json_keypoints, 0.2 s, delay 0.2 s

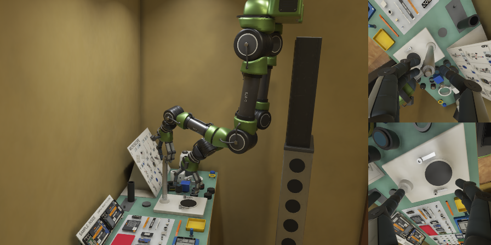R 384 73 884, 12 13 -99, -98 17 -10, 102, tips 0 -60 145, 12 59 147, -12 59 147. L 484 93 1024, -3 3 -100, 84 -54 -4, 38, tips 0 28 146, 12 -27 147, -12 -27 146. Base. Camera -105 1579 1591, 31 -92 -23, -95 -32 3
{"right": {"points": [369.7, 58.2, 1002.7, 443.5, 63.2, 890.3, 323.9, 83.5, 878.6], "thumb": [0.0, -60.1, 145.4], "index": [11.5, 58.7, 146.9], "middle": [-11.5, 59.0, 146.7]}, "left": {"points": [487.9, 89.9, 1144.1, 508.5, 77.6, 1023.0, 460.1, 108.7, 1025.3], "thumb": [0.0, 27.8, 145.6], "index": [11.5, -26.5, 146.9], "middle": [-11.5, -27.1, 146.5]}, "base": [0.0, 0.0, 0.000]}

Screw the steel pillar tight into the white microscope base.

{"right": {"points": [368.8, 67.7, 946.3, 428.8, 79.6, 826.4, 308.5, 57.5, 826.3], "thumb": [0.0, -61.0, 145.3], "index": [11.5, 59.1, 146.9], "middle": [-11.5, 59.4, 146.7]}, "left": {"points": [487.8, 91.1, 1130.7, 508.6, 78.3, 1009.8, 459.9, 109.4, 1011.9], "thumb": [0.0, 28.1, 145.7], "index": [11.5, -26.9, 147.0], "middle": [-11.5, -27.0, 146.9]}, "base": [0.0, -0.1, 0.000]}
